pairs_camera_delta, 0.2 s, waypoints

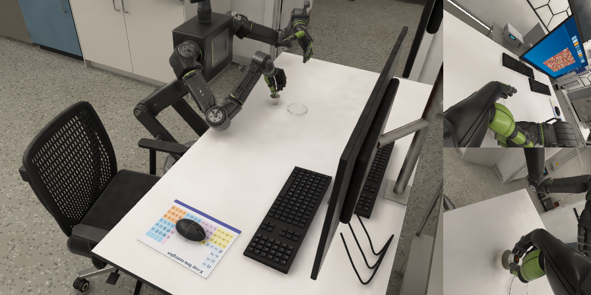R 240 -258 1771, 31 80 52, 32 -60 74, 18, tips 15 30 124, 21 63 125, 4 63 125, -12 57 122, -28 59 109. L 319 -425 1693, -62 65 -44, -77 -61 18, 96, tips 15 12 123, 21 -106 124, 4 -106 125, -13 -107 122, -28 -104 102. Camera 994, 0 -77 -63

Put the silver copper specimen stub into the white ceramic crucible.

R: position x=-1 y=+7 z=+3 rotation rx=-0.1 ry=+0.1 rz=+0.1 grip=-15 thumb thumb_x=+1 thumb_y=+9 thumb_z=-2 index index_x=+0 index_y=-5 index_z=-1 middle middle_x=+0 middle_y=-4 middle_z=-2 ring ring_x=+0 ring_y=+1 ring_z=+0 little little_x=+0 little_y=+0 little_z=+0 | L: position x=+0 y=+0 z=+0 rotation rx=+0.0 ry=+0.0 rz=+0.0
